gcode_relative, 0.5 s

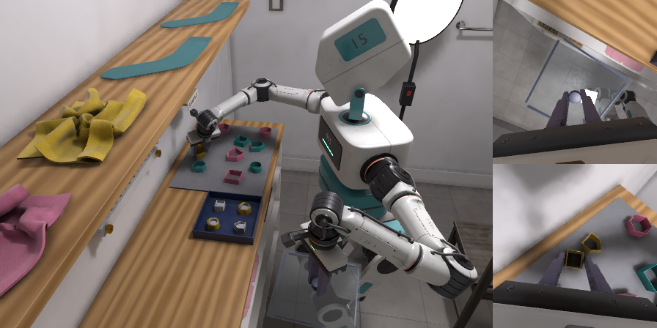R 569 -402 33, 17 -47 -87, -94 -34 0, 50. L 321 440 168, -1 0 -100, 25 -97 0, 29. Base. Camera 567 983 985, -12 -79 -60, -99 17 -3

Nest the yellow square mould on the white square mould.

T1 G91 G1 X0.1 Y-0.1 Z-0.9 A0.0 B0.0 C0.0 S37.9
T2 G91 G1 X0.0 Y0.0 Z0.0 A0.0 B0.0 C0.0 S18.9
